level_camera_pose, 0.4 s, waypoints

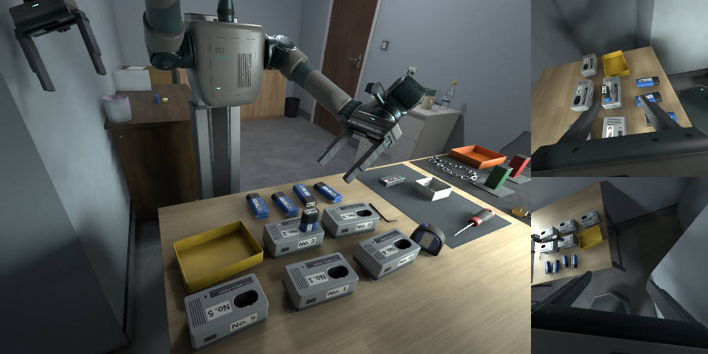R -460 128 632, 33 89 -31, -94 32 -9, 128. L 199 298 552, -63 70 -33, -40 7 91, 94. Camera 1258, 3 52 86, 100 -6 0
R385532408533589469406532491128 L550574388437570467460507591094

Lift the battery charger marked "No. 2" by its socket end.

L543590371436573475464500593094
